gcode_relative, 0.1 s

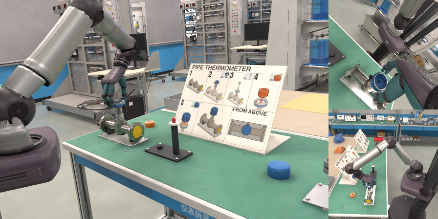R 391 300 958, 0 0 -100, -81 -59 0, 64, tips 15 7 125, 24 87 126, 6 86 125, -10 40 66, -22 39 59. Base. Camera 190 -858 1214, 31 92 -26, 94 -34 -8

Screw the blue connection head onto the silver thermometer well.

G91 G1 X0.1 Y-0.1 Z-0.8 A0.0 B0.0 C0.0 S48.9
M100 (thumb) 0.0 4.5 0.0
M100 (index) -0.1 -3.7 0.0
M100 (middle) 0.0 -0.9 -0.3
